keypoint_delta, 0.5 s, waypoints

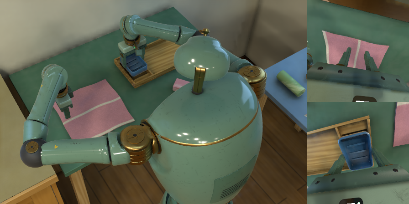R -71 1247 1196, 1 100 3, -83 3 -56, 81. L -330 1240 912, 0 100 0, -52 0 85, 40. Base. Camera 2169, 1 79 61, 100 -1 0

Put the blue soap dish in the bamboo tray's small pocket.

R500529500512499507486500492 L500500499496501505501501498 B500500500
